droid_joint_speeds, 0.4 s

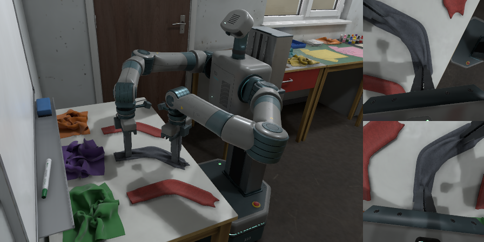R joints 100 -9 -96 59 -78 88 -109, 645 164 800, 0 0 -100, 7 100 0, 3. L joints 99 55 -90 126 99 -94 10, 483 266 799, 0 0 -100, -87 -48 0, 3. Torso joints 478. Base. Camera 866 1065 1469, -39 -78 -49, -91 42 5

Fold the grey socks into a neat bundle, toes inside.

[0.00, 0.00, 0.00, -0.01, 0.00, 0.00, 0.00, 0.86, 0.00, 0.01, 0.00, 0.02, -0.02, 0.01, 0.01, 0.90, 0.000, 0.000, 0.000, 0.000]
